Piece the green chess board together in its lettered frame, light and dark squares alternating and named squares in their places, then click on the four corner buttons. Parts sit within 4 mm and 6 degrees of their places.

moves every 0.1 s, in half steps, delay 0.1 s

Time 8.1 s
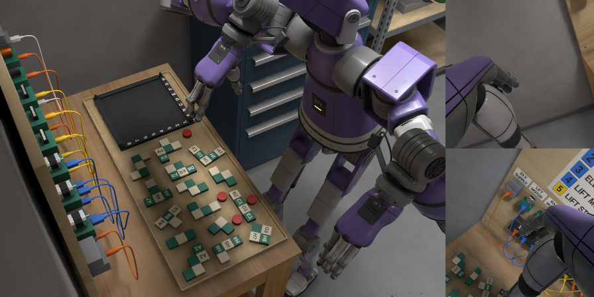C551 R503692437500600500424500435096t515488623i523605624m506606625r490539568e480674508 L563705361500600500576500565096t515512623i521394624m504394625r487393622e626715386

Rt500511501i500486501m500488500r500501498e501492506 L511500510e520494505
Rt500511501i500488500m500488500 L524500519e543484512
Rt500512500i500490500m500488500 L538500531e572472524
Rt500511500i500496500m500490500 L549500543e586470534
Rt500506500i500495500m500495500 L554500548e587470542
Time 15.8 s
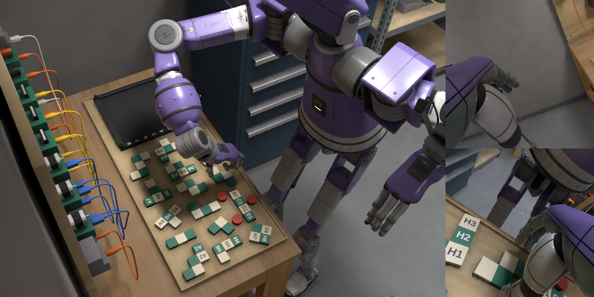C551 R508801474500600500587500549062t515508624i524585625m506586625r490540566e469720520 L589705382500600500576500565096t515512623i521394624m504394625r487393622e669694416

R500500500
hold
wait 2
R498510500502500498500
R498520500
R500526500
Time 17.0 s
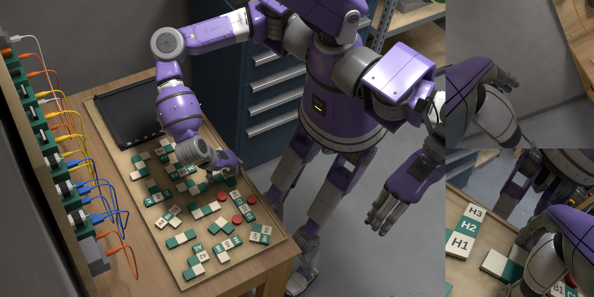C551 R508808474501600501587499549062t515508624i524585625m506586625r490540566e470724519 L589705382500600500576500565096t515512623i521394624m504394625r487393622e669694416

hold
R500506500
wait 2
R500500500t499501500
R500496500
hold
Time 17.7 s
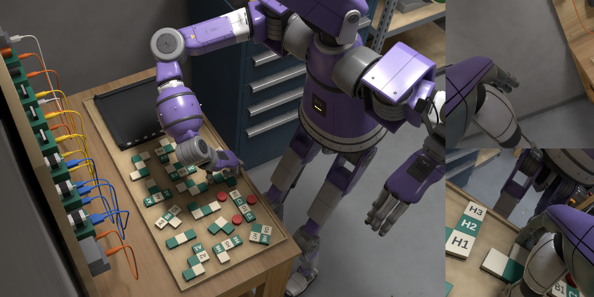C551 R508809474501600501587499549062t515508624i524585625m506586625r490540566e470725519 L589705382500600500576500565096t515512623i521394624m504394625r487393622e669694416

hold
hold
Rt500503500i500497500m500497500
Rt500505500i500495500m500495500
Ri500495500m500495500
Rt500504500i500495500m500495500
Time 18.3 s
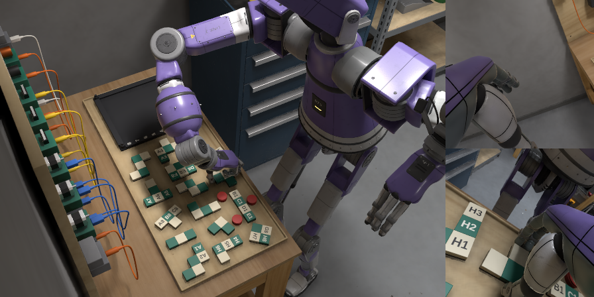C551 R508808474501600501587499549054t515512624i524581625m506582625r490540566e470725519 L589705382500600500576500565096t515512623i521394624m504394625r487393622e669694416

Rt500499500i500495500m500495500
Rt501500500i500499500m500499500
Rt501507500i500499500m500499500r500500499
Rt501514499i500497500m500497499r500500497
Rt501517498i499494499m500494498
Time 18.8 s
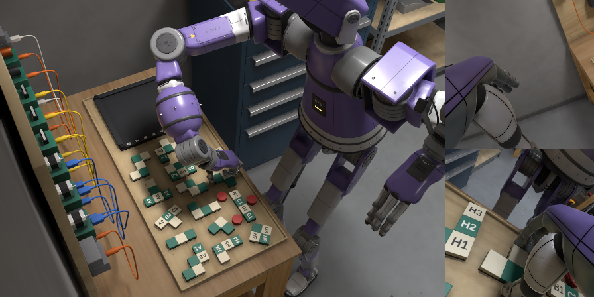C551 R508808474501600501587499549052t515513625i524580626m506580626r490540565e470725519 L589705382500600500576500565096t515512623i521394624m504394625r487393622e669694416

Rt500514498i499493499r500500497
Rt500515498i499491499m500491498r500500497
Rr500500497
Rm500492499r500500497
R500498500r500500497
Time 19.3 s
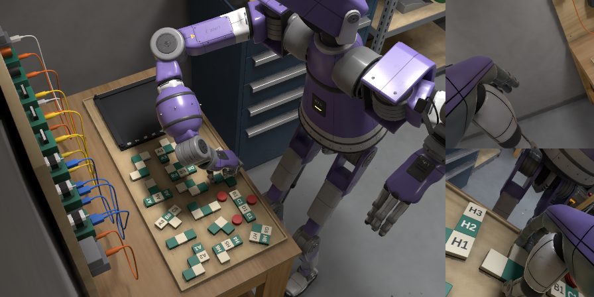C551 R508808474501600501587499549051t515514624i524579625m506579625r490540560e470725519 L589705382500600500576500565096t515512623i521394624m504394625r487393622e669694416

R500494500
R498486500r500501497
R500476500e498480502
R500468500
R500468500t501515498r500501499
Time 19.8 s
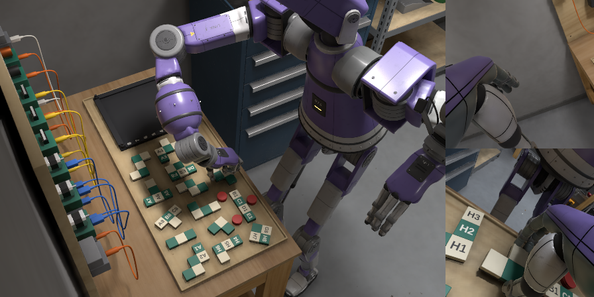C551 R508804474501600500587499549051t515514624i524579625m506580625r490541557e469721519 L589705382500600500576500565096t515512623i521394624m504394625r487393622e670694416

R500476500
R500486500
hold
hold
R491496509500506500500
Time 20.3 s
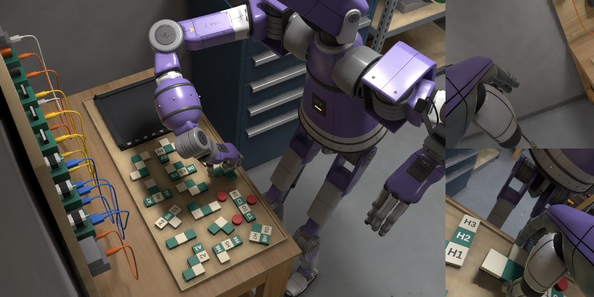C551 R508800474501600501587499549051t515514624i524579625m506580625r490542556e469720520 L589705382500600500576500565096t515512623i521394624m504394625r487393622e669694416

R479494521500512500500
R456490543500524500500
R439488563500534500500e489480597
R421488580500546500500e496478621
R414492587502550500500e509484628
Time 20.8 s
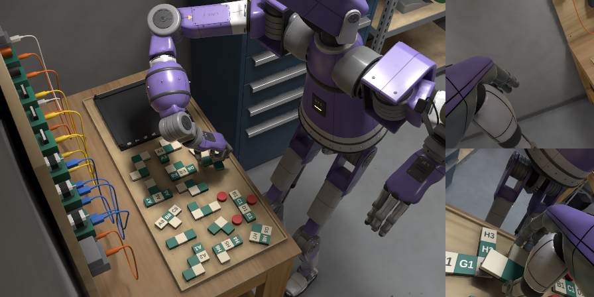C551 R496798487501600500597499525051t515514624i524579625m506580625r490542556e467716541 L589705382500600500576500565096t515512623i521394624m504394625r487393622e669694416

R407494591502554500500e520488624
R407498593502554500500e529490615
R409502593502552500500e533496601
R407500593500552500500e535496585
R409502593500552500500e535496571
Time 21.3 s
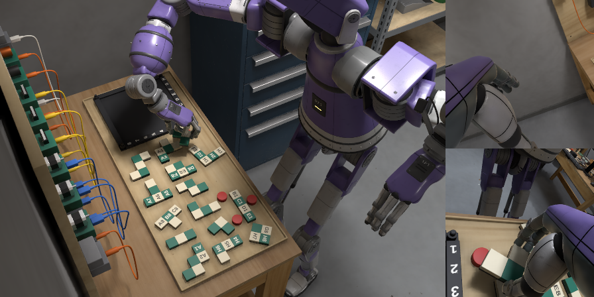C551 R472797511502600500597499477051t515514624i524579625m506580625r490542556e475714569 L589706382500600500576500565096t515512623i521394624m504394625r487393622e669694416

R407498593502554502500
R409502593502554500500
R409500589502552500500
R407502593502554500500
R407504591502552502500
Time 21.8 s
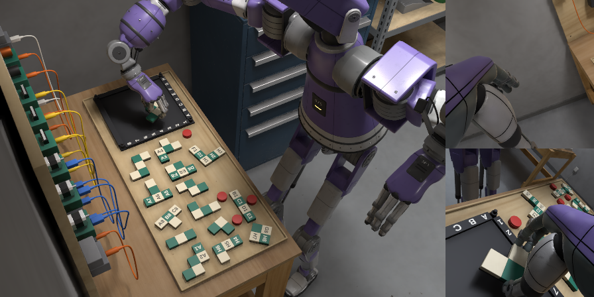C551 R448797536502600500575499433050t515514624i524579625m506579625r490542556e481714580 L589705382500600500576500565096t515512623i521394624m504394625r487393622e670694416

R416510584502548502500
R430514569502540502500
R449516548502528502500
R466518530500518502500
R484516512500508500500
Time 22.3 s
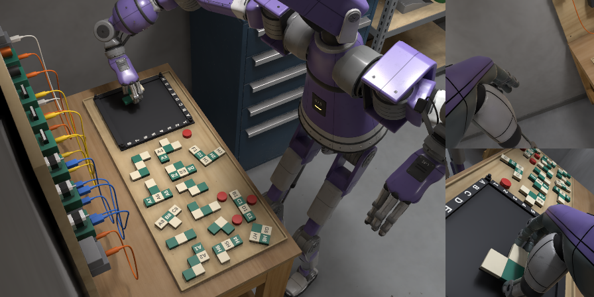C551 R432800552501600500550499414050t515514624i524579625m506579625r490542556e479718577 L589705383500600500576500565096t515512623i521394624m504394625r487393622e670694416

R496512503
R500506498
hold
hold
hold
R500502500
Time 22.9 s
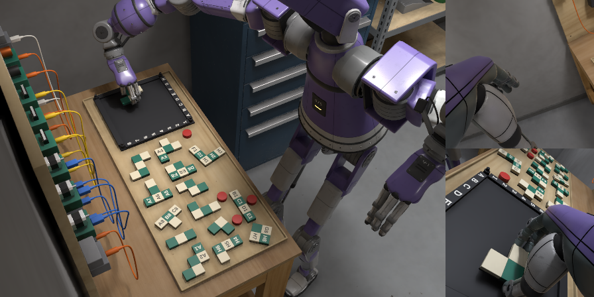C551 R431802553502600500548499413050t515514624i524579625m506579625r490542556e478720574 L589705382500600500576500565096t515512623i521394624m504394625r487393622e670694416

R502502498500500502500
R502504498
R500504500
R500508500
R500510500
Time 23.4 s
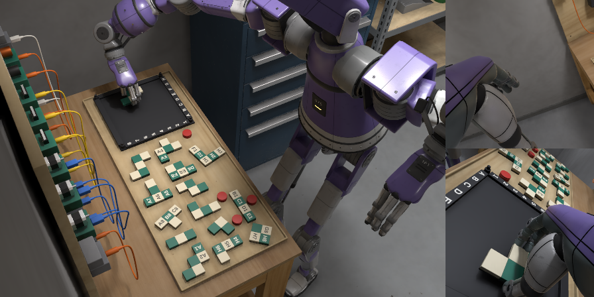C551 R431803552501600500548500413050t515514624i524579625m506579625r490542556e478720575 L589705382500600500576500565096t515512623i521394624m504394625r487393622e670694416

R500510500
R500510498
R500512500
R500512500
hold
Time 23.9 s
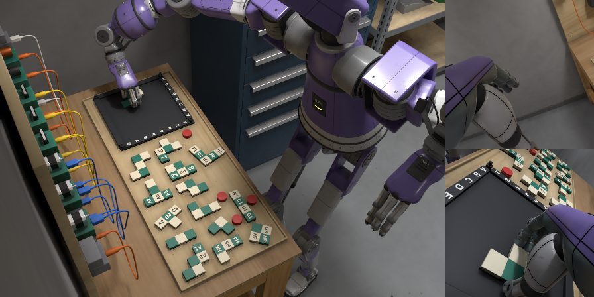C551 R431806552501600500548500413050t515514624i524579625m506579625r490542556e478722573 L589705382500600500576500565096t515512623i521394624m504394625r487393622e670694416

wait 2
Rt501511499i500494500m500494499r500501500
Rt500504500i500498500m500498500
Rt500499500i500501500m500501500r500499500
Rt500499500i500501500m500501500r500499500
Rt500498500i500502500m500502500
Rt500498500i500503500m500502500
Rt500496500i500504500m500504500r500500502
Rr500499505
Rt500498500r500498506
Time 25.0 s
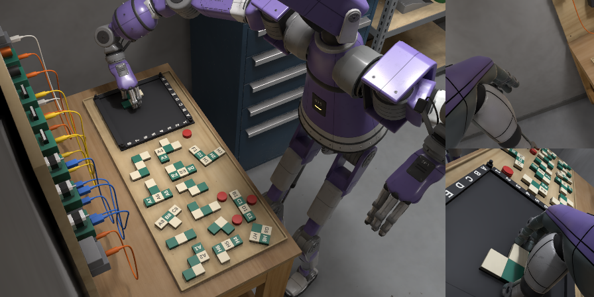C551 R431806552501600500548500413060t515509625i524584626m506584626r490542557e478722573 L589705382500600500576500565096t515512623i521394624m504394625r487393622e670694416

Rr500499506
Rr500500505
hold
Rr500500502
R500496500
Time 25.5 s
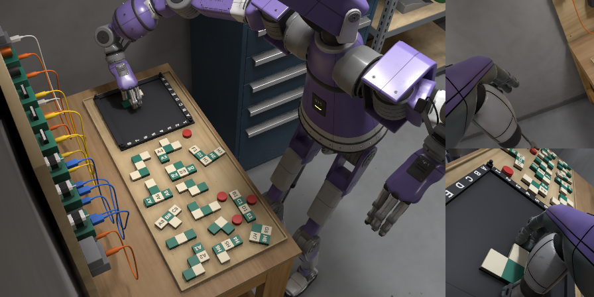C551 R431806552501600500548500413062t514508625i524585626m506585626r490541565e478722573 L589705382500600500576500565096t515512623i521394624m504394625r487393622e670694416

R500492500
R500484500
R500480500
R500484500
hold
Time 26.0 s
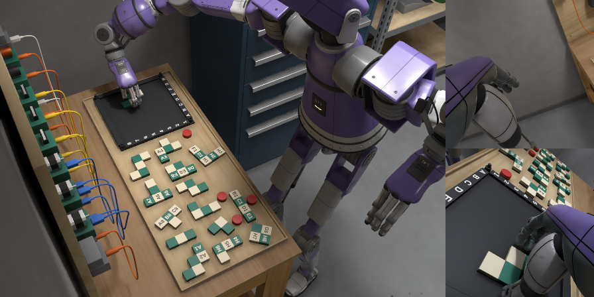C551 R431803552501600500548500413062t515508625i524585626m506585626r490540566e479720575 L589705382500600500576500565096t515512623i521394624m504394625r487393622e670694416

hold
hold
R500496498
R503488492500502500500
R508480473500508500500
R517476450500514500500
